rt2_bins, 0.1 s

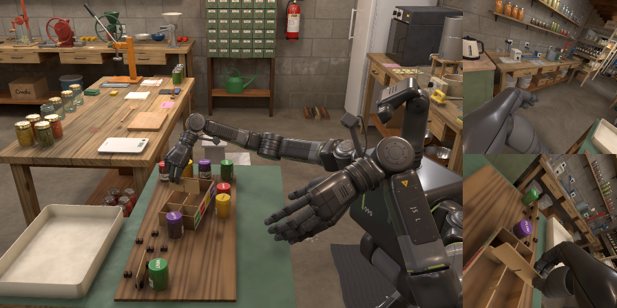R 556 -534 150, 23 -12 -97, 63 77 5, 0, tips 15 41 125, 24 54 125, 6 54 126, -10 42 56, -22 42 51. L 482 171 446, 57 -57 -59, -73 -68 -5, 96, tips 15 12 123, 21 -106 124, 4 -106 125, -13 -107 122, -28 -104 102. Base. Camera 789 739 871, -30 -85 -43, -94 33 0

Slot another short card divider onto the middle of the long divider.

0 125 125 123 129 128 134 255 128 128 128 128 128 128 128 128 128 128 128 128 128 128 128 128 128 128 128 128 128 0 128 128 128 128 128 128 128 128 128 128 128 128 128 128 128 128 128 128
